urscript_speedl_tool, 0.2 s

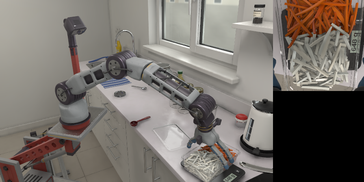R 272 647 828, 21 96 16, 63 -1 -78, 126, tips 19 -90 136, 18 90 136, -18 91 136, -18 -90 136. Base. Camera 1638, -2 39 92, 100 5 0

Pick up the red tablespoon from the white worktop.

speedl(in_tool([0.002, 0.001, -0.155, 0.00, 0.00, 0.00]), a=5)
rq_move(0)
set_thumb([0.000, 0.000, 0.000])
set_index([0.000, 0.000, 0.000])
set_middle([0.000, 0.000, 0.000])
set_ring([0.000, 0.000, 0.000])
set_base([0.000, 0.000, 0.00])
